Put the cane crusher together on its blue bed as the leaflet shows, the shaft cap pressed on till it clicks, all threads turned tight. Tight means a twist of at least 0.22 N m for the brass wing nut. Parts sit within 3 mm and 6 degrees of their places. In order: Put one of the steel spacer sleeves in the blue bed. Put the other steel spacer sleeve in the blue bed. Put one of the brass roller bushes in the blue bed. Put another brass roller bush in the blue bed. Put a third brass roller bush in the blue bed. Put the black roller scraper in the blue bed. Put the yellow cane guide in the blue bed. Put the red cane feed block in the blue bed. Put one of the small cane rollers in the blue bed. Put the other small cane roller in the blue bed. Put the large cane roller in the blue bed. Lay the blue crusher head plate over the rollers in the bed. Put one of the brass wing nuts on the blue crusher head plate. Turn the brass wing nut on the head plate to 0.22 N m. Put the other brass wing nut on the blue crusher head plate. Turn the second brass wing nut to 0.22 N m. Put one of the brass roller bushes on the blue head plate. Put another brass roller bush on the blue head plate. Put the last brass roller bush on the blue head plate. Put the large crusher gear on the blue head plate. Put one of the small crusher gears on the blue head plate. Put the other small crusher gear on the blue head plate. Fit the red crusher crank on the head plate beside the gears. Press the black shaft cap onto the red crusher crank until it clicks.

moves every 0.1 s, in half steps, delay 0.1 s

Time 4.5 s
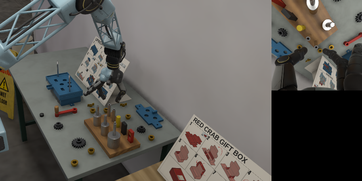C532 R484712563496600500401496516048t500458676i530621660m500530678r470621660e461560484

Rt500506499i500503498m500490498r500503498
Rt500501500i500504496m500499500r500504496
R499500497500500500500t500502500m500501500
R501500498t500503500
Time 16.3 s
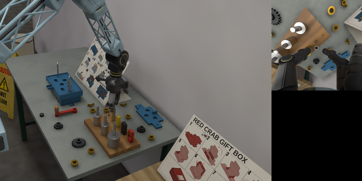C532 R491716554501600504526496597037t500469676i530622659m500529678r470622659e447554495

R499534502t500500501m500499500
R499544502t500505499i500501499m500491498r500501499
R500540500t500501500i500503497m500499500r500503497
R499524497t500502500m500498500
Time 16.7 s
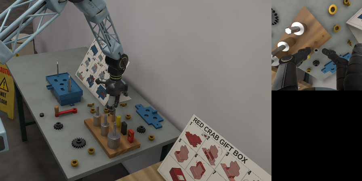C532 R491721554501600503526496597034t500469676i530621660m500527678r470621660e448558498

R501510498t500508498i500502498m500490497r500501499
Rt500501500i500504496m500501500r500504496
R500500500i500503497m500502501r500505496
Rt500499501i500505495m500503502r500505496
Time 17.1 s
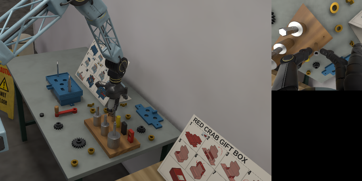C532 R491725554501600504526496597022t500474675i530620662m500520676r470620661e449560499

R500500500502500501500t500503501m500496501
Rt500508500m500491500
Rt500511500m500494500
Rt500505500m500495500
